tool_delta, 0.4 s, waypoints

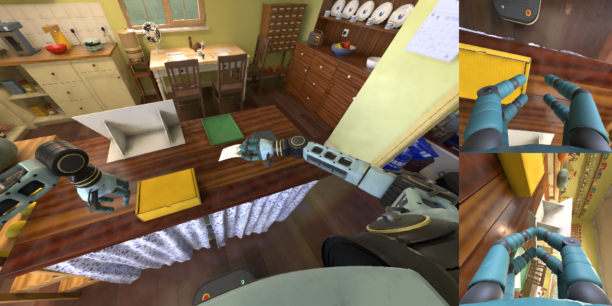R 53 481 442, -92 34 21, -33 -94 7, 0, tips 18 -4 130, 19 6 130, -19 6 130, -19 -4 130. L -370 483 220, 0 100 0, -87 0 -49, 26, tips 18 21 131, 19 -21 131, -19 -21 131, -19 21 131. Base. Head -19 48. Camera 1549, 0 74 67, 100 0 0

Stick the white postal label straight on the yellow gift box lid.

R499500500500500500500t500521487i500466474m500467475r500532474 L500500500500500500501i500500500m500500500r500500500 B506568491
